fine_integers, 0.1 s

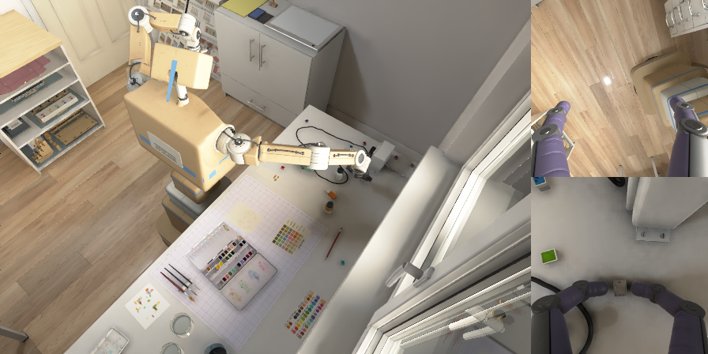R 474 -653 6, 42 2 -91, 4 -100 0, 26, tips 0 -21 130, 0 21 131. L 370 291 192, 0 0 -100, -34 -94 0, 126, tips 0 75 146, 0 -74 147. Base. Camera -565 -837 1406, 45 32 -84, 61 -79 2
47402,-65312,583,-30536,-662,-6733,2564,0,-2128,12956,0,2096,13059,36999,29090,19181,-30930,5459,-1,12610,0,7456,14602,0,-7406,14654,0,0,0

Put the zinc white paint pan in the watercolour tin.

47406,-65365,-46,-30537,-650,-6758,2591,0,-2092,12964,0,2084,13050,36977,29087,19196,-30924,5459,-17,12610,0,7455,14602,0,-7409,14653,1,-1,0
